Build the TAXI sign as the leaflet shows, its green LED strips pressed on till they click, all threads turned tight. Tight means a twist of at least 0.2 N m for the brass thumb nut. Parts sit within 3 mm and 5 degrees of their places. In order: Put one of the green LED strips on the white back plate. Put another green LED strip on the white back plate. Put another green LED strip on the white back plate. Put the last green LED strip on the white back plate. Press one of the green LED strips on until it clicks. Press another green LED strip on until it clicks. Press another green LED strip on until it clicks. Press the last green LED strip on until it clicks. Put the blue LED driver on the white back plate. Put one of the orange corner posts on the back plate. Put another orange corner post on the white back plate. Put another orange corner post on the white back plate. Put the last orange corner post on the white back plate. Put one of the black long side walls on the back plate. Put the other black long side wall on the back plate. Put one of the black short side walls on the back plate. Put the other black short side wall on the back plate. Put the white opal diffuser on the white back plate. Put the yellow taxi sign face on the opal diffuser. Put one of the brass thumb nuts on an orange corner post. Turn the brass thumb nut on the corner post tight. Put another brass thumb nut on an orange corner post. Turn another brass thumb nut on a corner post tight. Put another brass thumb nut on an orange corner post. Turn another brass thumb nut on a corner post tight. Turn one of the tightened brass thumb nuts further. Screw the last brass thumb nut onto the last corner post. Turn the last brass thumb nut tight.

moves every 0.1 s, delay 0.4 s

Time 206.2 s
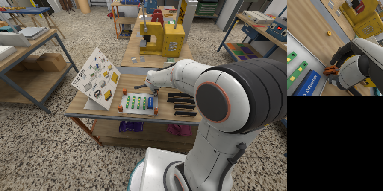C550 R522662389523597500501500600032t521541677i534594678m509594678r486558586l470556577e535534278 E511551

Rr500500503l501500502
Rr500500503l501500503
R502493499r500499502
R504481499r500499502
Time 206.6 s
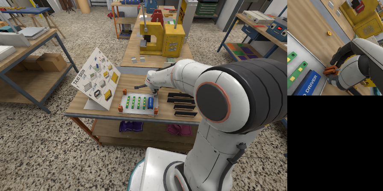C550 R522661389523597500501500600032t521540677i534593678m509594678r486558590l469556582e535534278 E511551

R513472499500500502500t500505500i500496500m500495500
R528471498500501504500
R542477497500502505500i500496500m500495500
R549489497500502506500t499500500i500499500m501500500
R549497497500502506500t500503499i499499499m500499499r500500499l500500499
